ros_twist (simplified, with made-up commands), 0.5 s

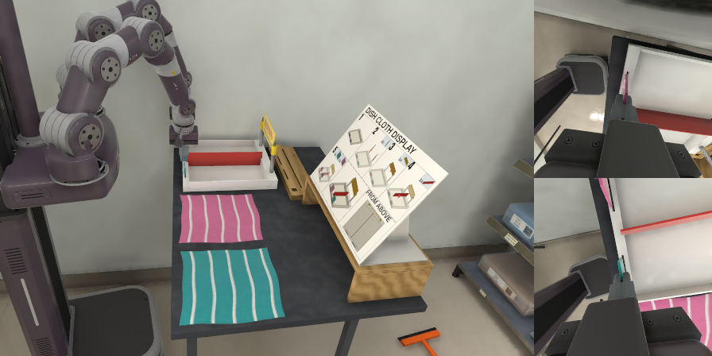R 366 128 99, 3 22 -98, 99 -17 0, 3. L 393 298 97, -1 -13 -99, 99 -16 1, 3. Base. Camera 164 -1082 767, 35 78 -52, 93 -35 9

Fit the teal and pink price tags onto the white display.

right_twist: {linear: {x: 0.002, y: 0.000, z: -0.009}, angular: {x: 0.00, y: 0.00, z: 0.00}}
right_gripper: {position: 0.000}
left_twist: {linear: {x: 0.003, y: -0.003, z: -0.008}, angular: {x: -0.01, y: 0.01, z: 0.00}}
left_gripper: {position: 0.000}
cmd_vel: {linear: {x: 0.000, y: 0.000}, angular: {z: 0.000}}
